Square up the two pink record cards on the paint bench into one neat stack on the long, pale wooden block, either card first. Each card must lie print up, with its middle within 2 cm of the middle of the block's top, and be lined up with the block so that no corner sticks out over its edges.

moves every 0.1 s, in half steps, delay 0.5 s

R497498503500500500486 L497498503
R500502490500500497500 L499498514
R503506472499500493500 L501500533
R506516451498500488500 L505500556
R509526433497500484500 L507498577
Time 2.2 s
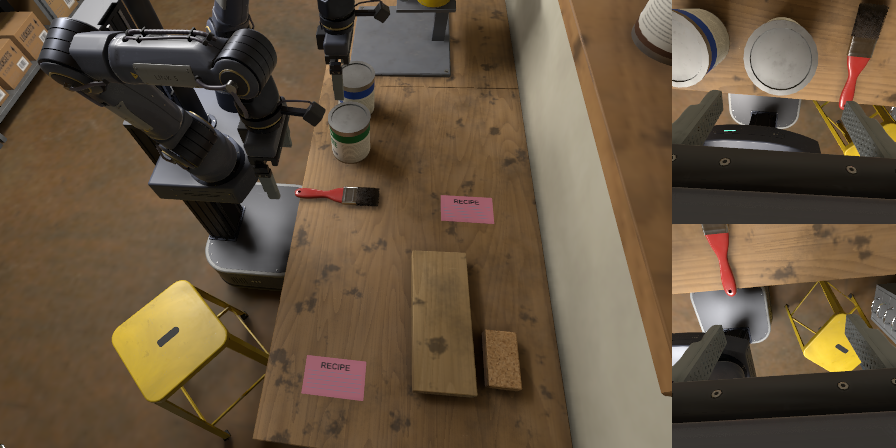C560 R466640360500600500488500401110e392591384 L495648428500600500488500401110e442596485

R514536419496500480500 L508496592
R514542413497500477500 L509498599
R514548410497500477500 L509498596
R513550412497502477500 L506498583
R514552413497502477500 L504500564
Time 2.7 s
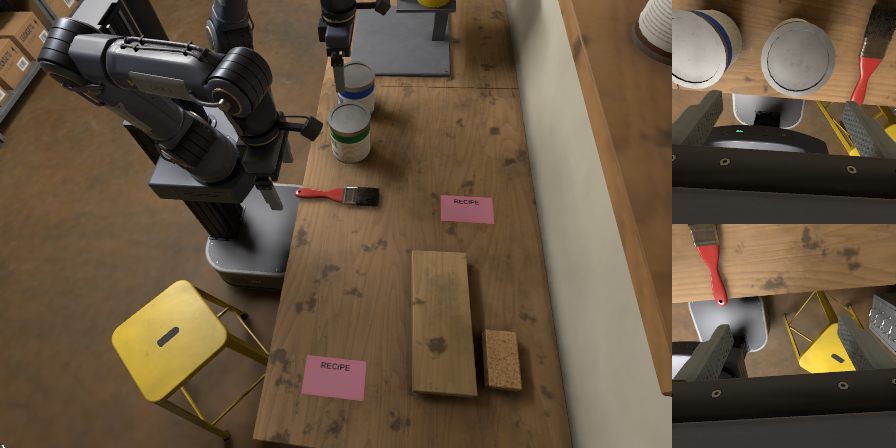C560 R468644349508600500488501401096e393591383 L497648439500600500488500401110e440593494

R513554415497500477500 L503500547
R513558415495500475500 L501498530
R512558417495500475500
R514560419497502477500
R514564419497502477500
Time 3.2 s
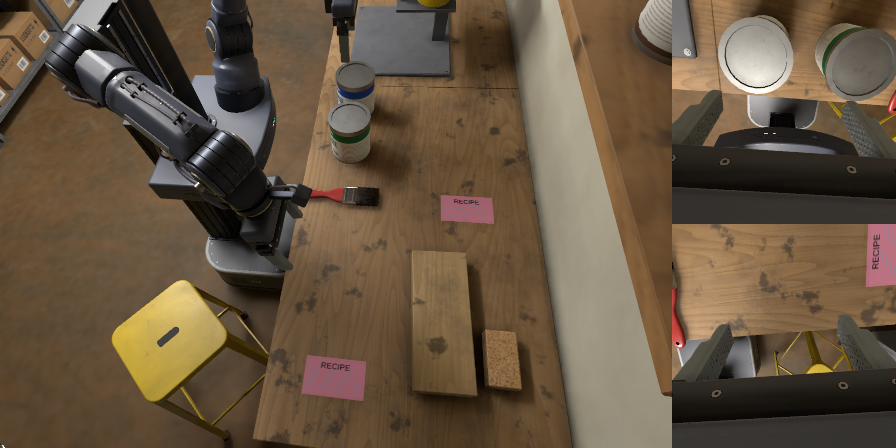C560 R472658325528596497487501401096e398592379 L499648462500600500488500401110e436590509

R515566420495500475500
R513566422495500475500
R511566429497500477500
R511568431497500477500
R512568439497502477500
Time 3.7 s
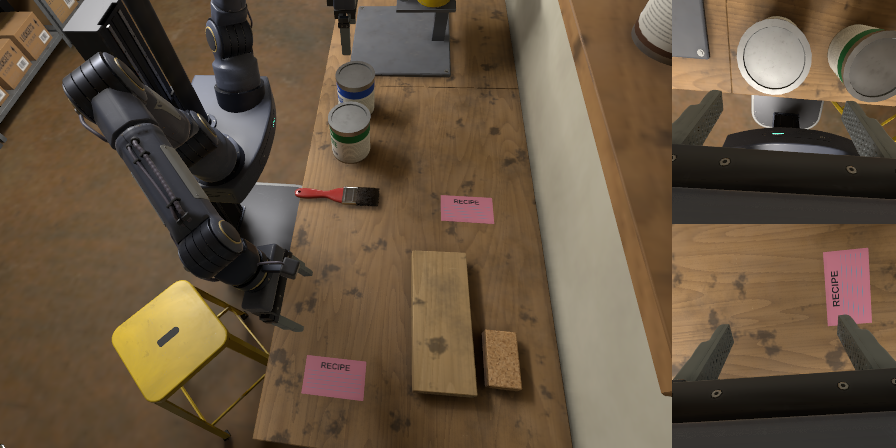C560 R475674302548588494487501401096e405599367 L500648465500600500488500401110e435590510

R511564450496502480500
R506552466499500486500
R503538485498500491500
R502524496499500496500
hold
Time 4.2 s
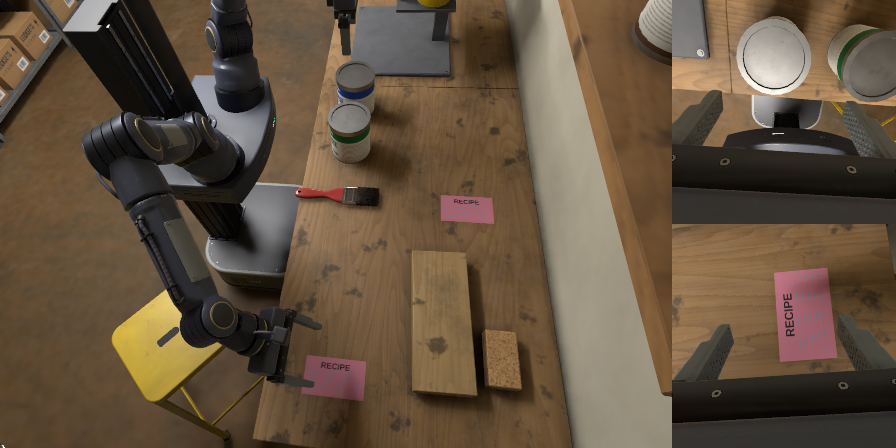C560 R478694281565576492487500401096e408614349 L500648465500600500488500401110e435590510

R498498501
hold
hold
hold
hold
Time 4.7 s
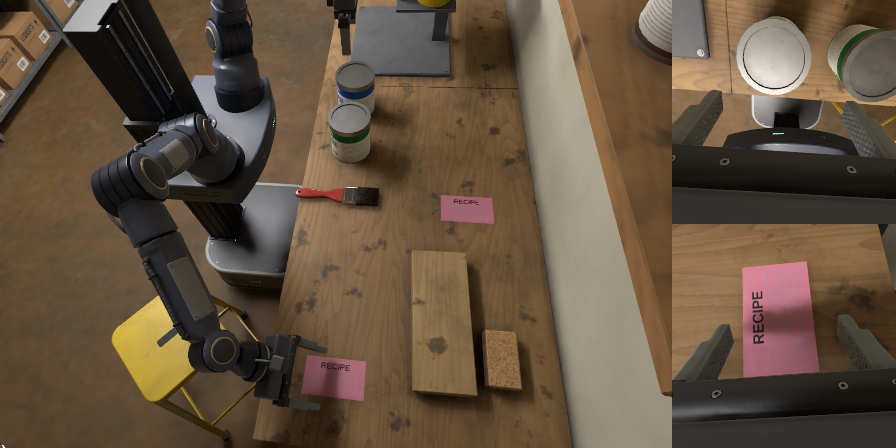C560 R480703276570571491487500401096e407622342 L500648465500600500488500401110e435590511

R498494504 L497498505
hold
R498496504
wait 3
R501500504
R505502506
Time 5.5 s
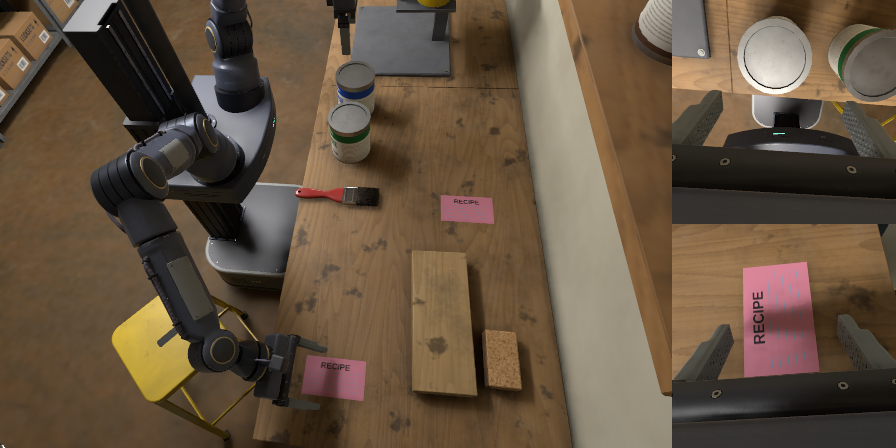C560 R479703277570571491487500401096e407622342 L500648466500600500488500401110e435590511

R508504506
R507504505
R505504506
R506504508
R506504508
R505504506
R503506503
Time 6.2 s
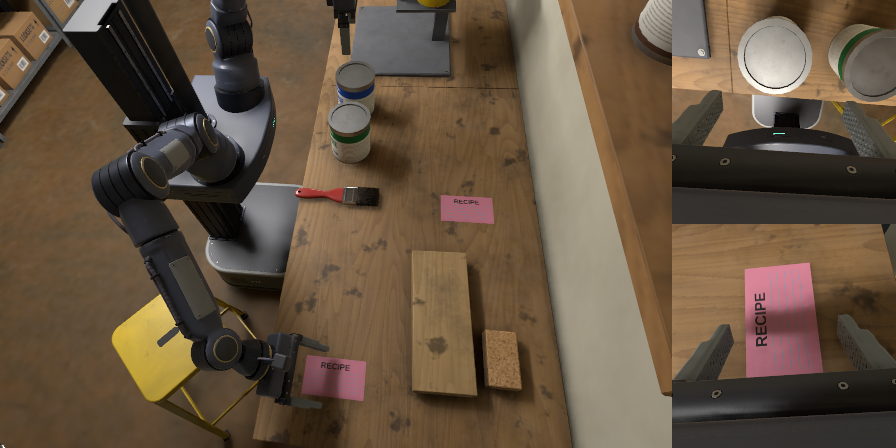C560 R481704277570571491487500401096e408622342 L500648466500600500488500401110e435590511

R500506503
R497506503
R497506503
R498506501
R498506501
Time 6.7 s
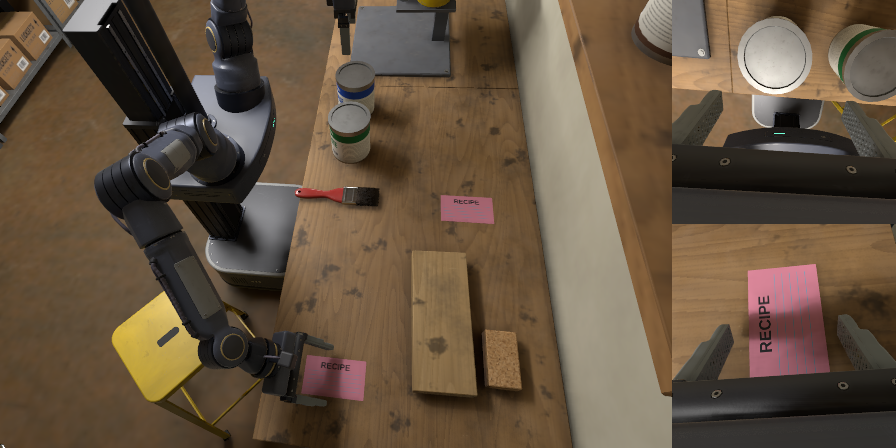C560 R483706278570571491487500401096e409623342 L500648466500600500488500401110e435590511

R498506501
R498498501
hold
hold
hold
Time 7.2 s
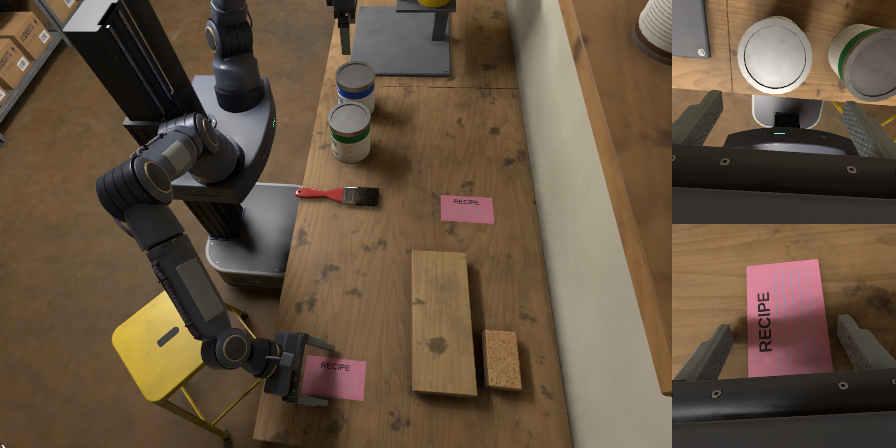C560 R483708278570571491487500401096e409624341 L500648466500600500488500401110e435590511

hold
hold
R498498504500500500484
hold
hold
R498498501
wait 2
R500498503500500500495
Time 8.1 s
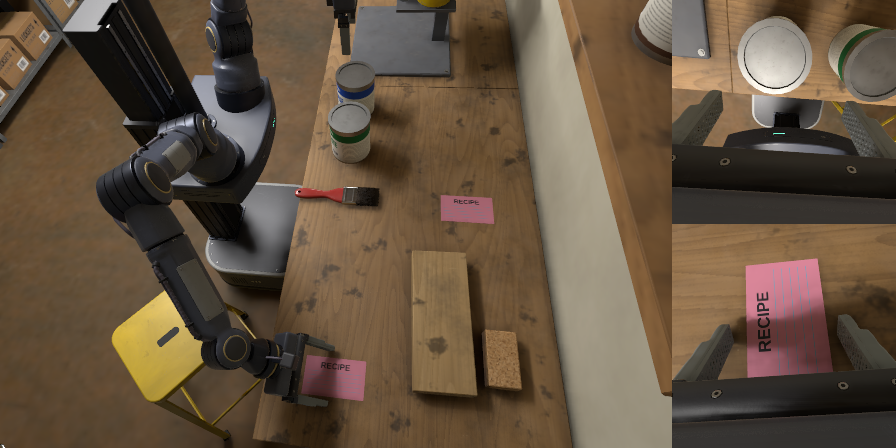C560 R483708278570571491487500401096e409624341 L500648466500600500488500401110e435590511

hold
hold
hold
hold
hold
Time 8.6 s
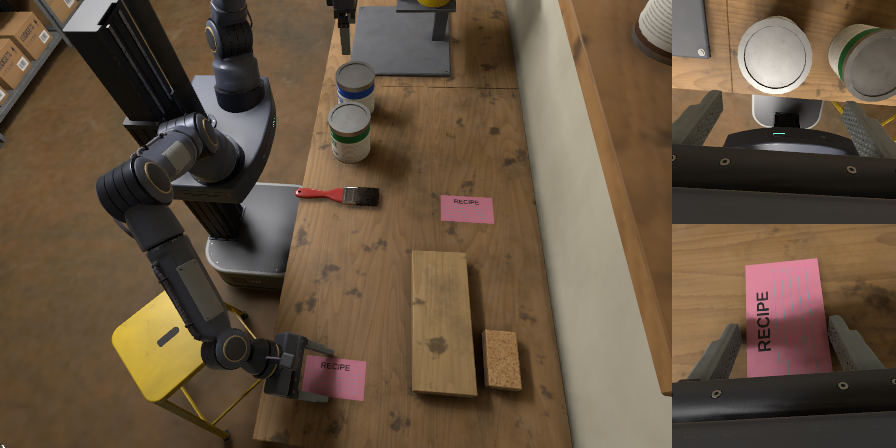C560 R483708278570571491487500401076e409624341 L500648466500600500488500401110e435590511

R501480504500502500500
R507464505500508500500
R516454510500518500500
R526456512502526499500
R537456519502534499500
R542464523500536500500
R547468526500536500500
R550474526500538500500
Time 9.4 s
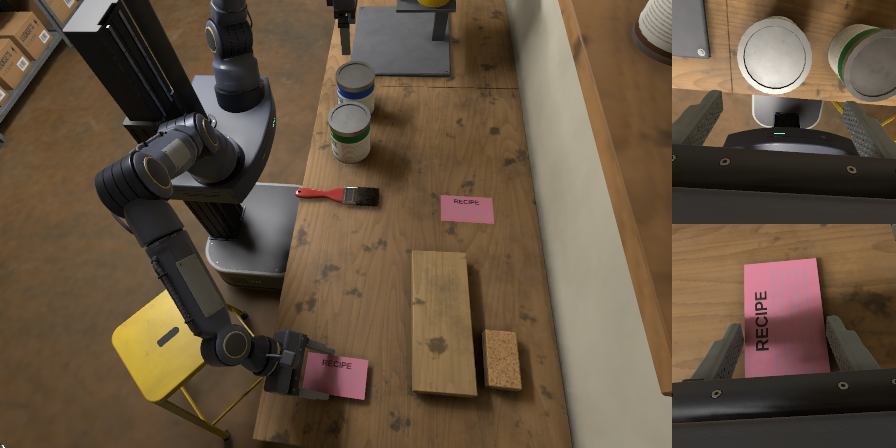C560 R484703279569571488483500402076e409620345 L500648466500600500488500401110e435590511

R550478526500538500500
R550482529502538499500
R551484531502538499500
R551486531502536499500
R553486529502538499500
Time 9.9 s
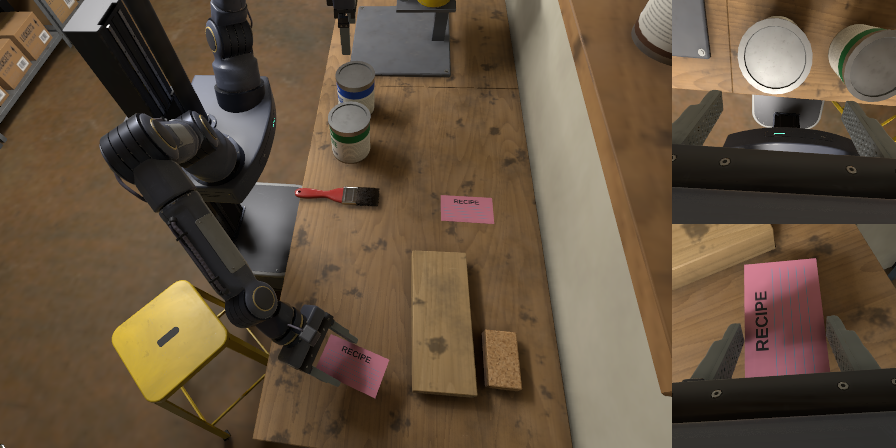C560 R495694284563571467452501412076e419610356 L500648466500600500488500401110e435590511

R550488529500538500500
R551488531499536498500
R552490532499538498500
R551494531499538498500
R551496531499538498500
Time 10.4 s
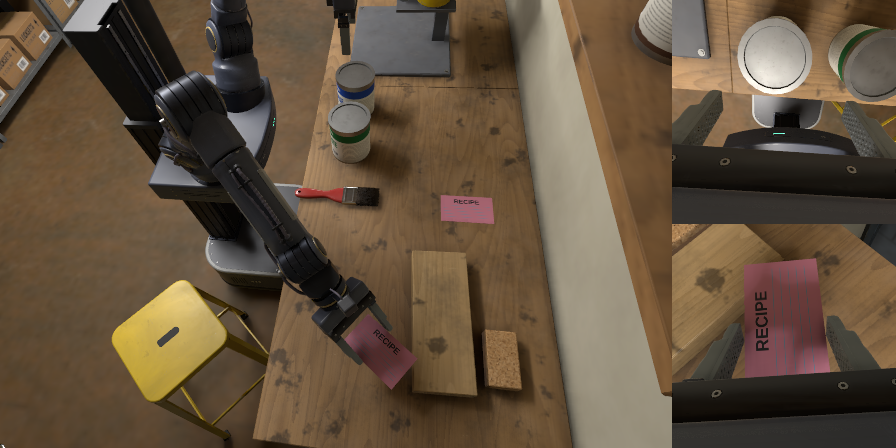C560 R509690291548571449425503434076e443608377 L500648466500600500488500401110e435590511

R548500530500538497500
R549502532500536497500
R549506532500536500500
R547510532500538500500
R540512527500534497500
